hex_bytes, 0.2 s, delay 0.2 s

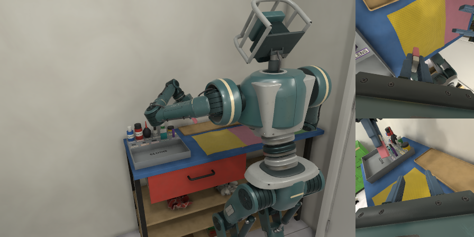R 222 549 1368, -91 38 16, 20 8 98, 46. L 50 515 1304, 48 87 -6, 84 -48 -23, 13. Base. Camera 685, -2 37 93, 100 6 0

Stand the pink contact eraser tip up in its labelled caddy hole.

7939A46EB70972B8D59487657847A08967A792BE90800800800
